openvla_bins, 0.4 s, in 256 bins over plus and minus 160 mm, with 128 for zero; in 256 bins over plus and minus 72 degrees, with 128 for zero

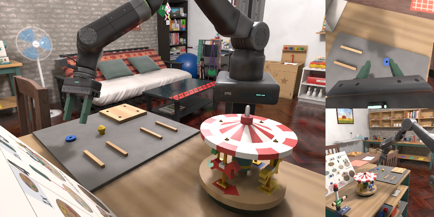R -265 30 644, -17 98 -12, -91 -11 39, 54. Base. Camera 325, -3 -94 -34

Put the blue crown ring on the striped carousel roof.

112 140 140 127 131 129 125 128 128 128
